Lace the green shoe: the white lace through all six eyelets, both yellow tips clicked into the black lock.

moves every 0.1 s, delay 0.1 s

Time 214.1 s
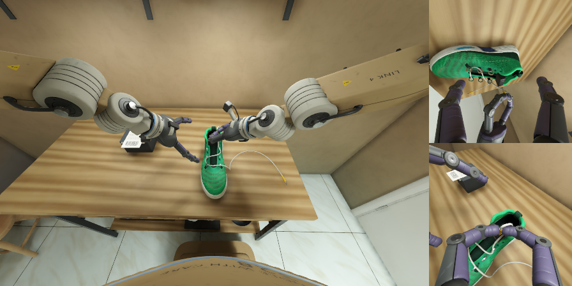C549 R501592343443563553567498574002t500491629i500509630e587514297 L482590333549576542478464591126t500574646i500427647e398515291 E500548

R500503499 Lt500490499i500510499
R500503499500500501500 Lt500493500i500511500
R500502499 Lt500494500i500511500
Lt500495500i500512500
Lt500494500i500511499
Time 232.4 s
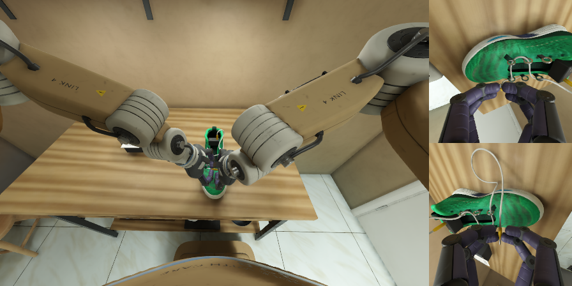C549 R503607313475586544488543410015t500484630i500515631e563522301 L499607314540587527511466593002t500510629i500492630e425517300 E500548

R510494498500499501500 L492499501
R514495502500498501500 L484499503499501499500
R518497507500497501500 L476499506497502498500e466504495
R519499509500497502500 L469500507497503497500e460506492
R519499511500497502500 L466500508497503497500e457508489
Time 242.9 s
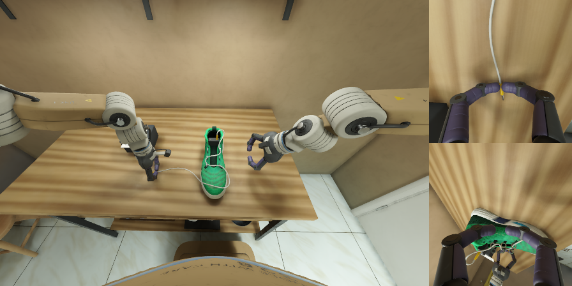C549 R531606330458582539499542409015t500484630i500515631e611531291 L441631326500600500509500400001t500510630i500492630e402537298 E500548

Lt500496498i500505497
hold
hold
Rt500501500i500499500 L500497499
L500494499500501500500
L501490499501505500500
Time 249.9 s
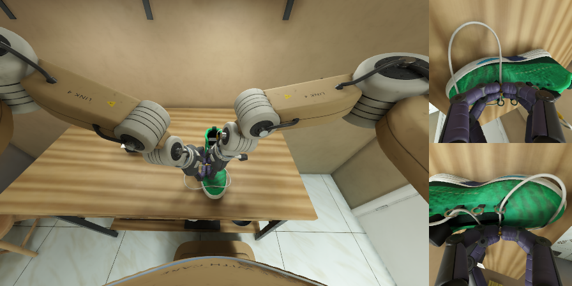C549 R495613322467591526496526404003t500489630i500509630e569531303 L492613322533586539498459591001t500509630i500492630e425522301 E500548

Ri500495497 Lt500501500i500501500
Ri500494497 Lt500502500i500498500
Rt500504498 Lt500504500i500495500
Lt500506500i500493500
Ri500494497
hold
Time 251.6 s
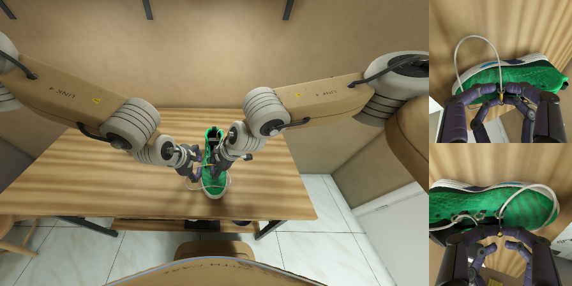C549 R499612321466590526496526404002t500490630i500508631e573530303 L487611321533586539498459591015t500516630i500485630e420520300 E500548

R511495497 L494499499
R512493498500499499500t500506497
R513491499500497498500
R514490500500495496500
R515491501500495496500e509489497 L499498500
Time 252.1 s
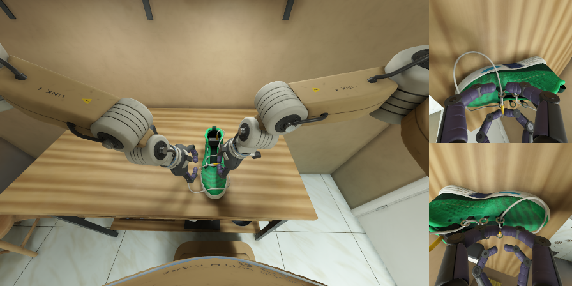C549 R504609321466591525499526403001t500490630i500508631e579528302 L485611321533586539498459591015t500516630i500485630e417520299 E500548

R515491501500495498500e512490496 L498498501
R517494502499495499500 L495497502500501499500
R519496503499495501500 L492496503501502498500e484500496
R519497504499496503500 L489495505501502498500
R521498505499496504500 L488494506
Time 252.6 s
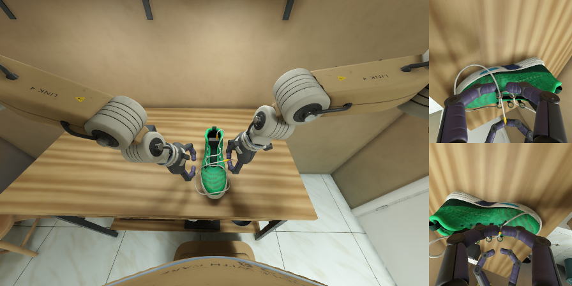C549 R514606322466592521509526404001t500490630i500508631e588524300 L482611322534585539499459591015t500516630i500485630e413520298 E500548

R522499505499496504500 L488494506500501498500
R521499505500496504500 L488495506500502498500
R520499505500496504500 L487495506500502498500
R521499504499495504500 L488494507501501498500
R521498505499495505500 L488495507501501498500
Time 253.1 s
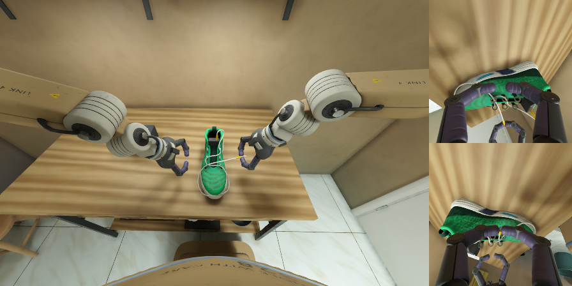C549 R525606325458589517514525404001t500490630i500508631e603527295 L476608326538584538500459591015t500516630i500485630e402521295 E500548

R521498505499496504500 L488495506500502498500
R521499505499496504500 L488495505500502498500
R521499505499496504500 L490495505501501498500
R522500505499496504500 L492496503
R523501505498497504500 L496498501
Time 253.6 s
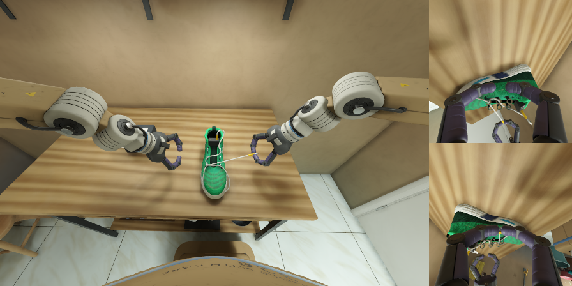C549 R536605328450586512521525405001t500490630i500508631e615531288 L470606330542582538501458591015t500516630i500485630e393522290 E500548

R524502505497498504500 L499498500500501500500
R525502505497498503500
R524502506497498503500
R524502506497498503500 L499499499
R524502505497498503500
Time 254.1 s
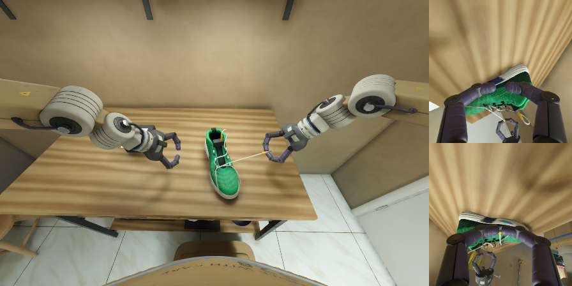C549 R549607332443582505523522405002t500490630i500508631e620533284 L468606331543582538502458591015t500516630i500485630e391522290 E500548

R524502505497498503500
R522503505497498503500
R519505504497498501500
R511509502498497498500
R500514501499497495500
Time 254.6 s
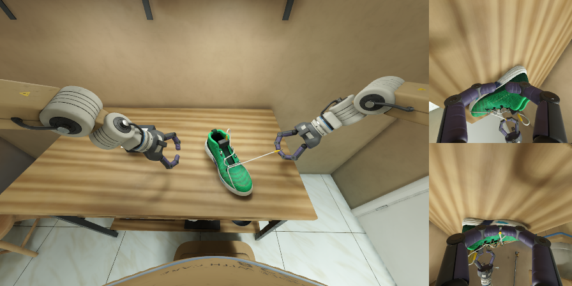C549 R561609335439579498526517405002t500490630i500508631e620535284 L468606331543582538502458591015t500516630i500485630e391523290 E500548

R491519499500497492500e482499514
R486522497501496490500e481502516
R485522497501496490500e479504516
R485522496501497491500
R488521497501498492500
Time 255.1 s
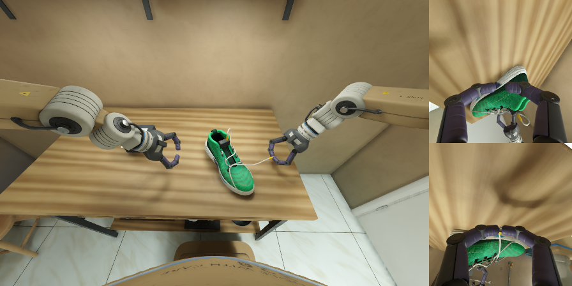C549 R558621335451587493535512407001t500490630i500508631e612535291 L468606331543582538502458591015t500516630i500485630e391522289 E500548

R491518497501498494500
R495514498500499496500
R498509499
R500504499
R500500498501500500500
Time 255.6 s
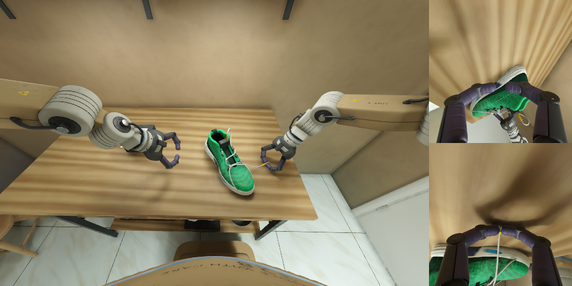C549 R554630334460591492539509408001t500490630i500508631e605539295 L468605331543582538502458591015t500516630i500485630e391522289 E500548

R500499498
hold
hold
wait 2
L505497499499498499500t500509501i500491500
L510494500497496497500
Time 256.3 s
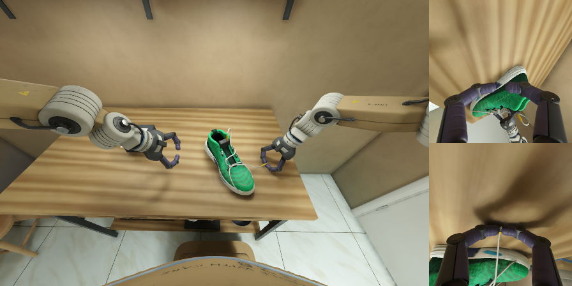C549 R554631334460591493539510408001t500490630i500508631e606539295 L469605331543582538502458591015t500516630i500485630e391522289 E500548

L518490502495493495500
L526487503492490494500t500502500e522493511
L533484505489487492500e530491513
L538482505488485491500
L540480505488484491500
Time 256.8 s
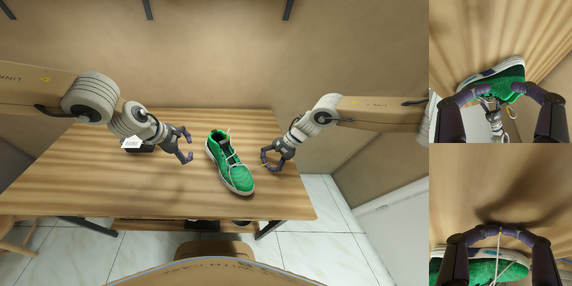C549 R554631334460591493539510408001t500490630i500508631e606539295 L482600333546582533480473594032t500525630i500476630e400520294 E500548

L540480505488484491500
L536482505488485492500
L528486504490488493500
L519490502494492495500
L511493501497495497500
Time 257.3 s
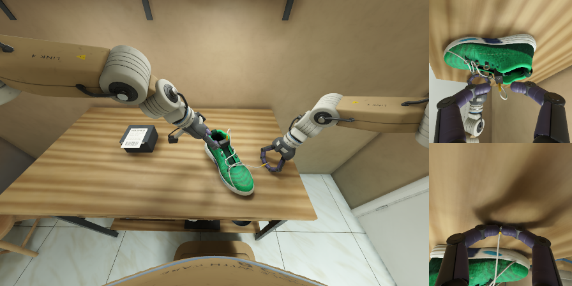C549 R554631334460591493539510408001t500490630i500508631e605539295 L501592336549582528454497589032t500524630i500476631e415518298 E500548

L505495499499498498500
hold
hold
L499499499500500500500
hold
hold
